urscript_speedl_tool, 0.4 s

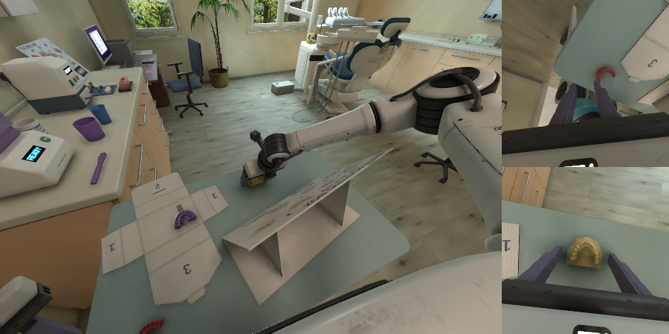R 20 498 437, -18 90 40, 91 0 41, 100. L -283 426 -31, 43 88 -19, 40 0 91, 36. Base. Camera 1370, 0 70 71, 100 0 0

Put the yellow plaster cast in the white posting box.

speedl(in_tool([0.001, 0.000, 0.019, 0.00, 0.00, 0.00]), a=5) # right
rq_move(56) # right
speedl(in_tool([0.000, 0.000, 0.000, 0.00, 0.00, 0.00]), a=5) # left
rq_move(183) # left
set_base([0.000, 0.000, 0.000])
